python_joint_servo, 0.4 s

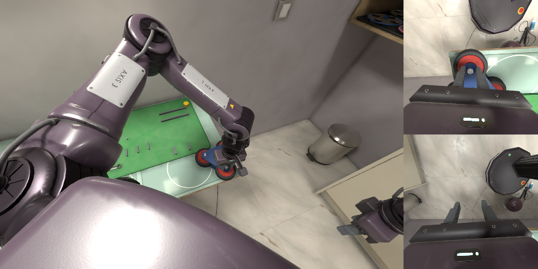R joints 119 69 -126 126 -77 3 89, 370 -290 974, 0 1 -100, -82 57 0, 50. L joints 100 20 -129 105 -53 0 -146, 413 89 855, 0 0 -100, -67 74 0, 24. Torso joints 774. Base. Head 30 54. Camera 118 35 1475, 51 30 -81, 50 -87 0
right.servo_j([2.073, 1.211, -2.203, 2.201, -1.336, 0.047, 1.549])
right.gripper.move(0.050)
left.servo_j([1.741, 0.345, -2.254, 1.828, -0.930, 0.004, -2.544])
left.gripper.move(0.024)
torso.move(0.774)
base.move(0.000, 0.000, 0.000)
head.move(0.525, 0.943)

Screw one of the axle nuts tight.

left.servo_j([1.770, 0.359, -2.241, 1.854, -0.949, 0.019, -2.535])
head.move(0.523, 0.942)
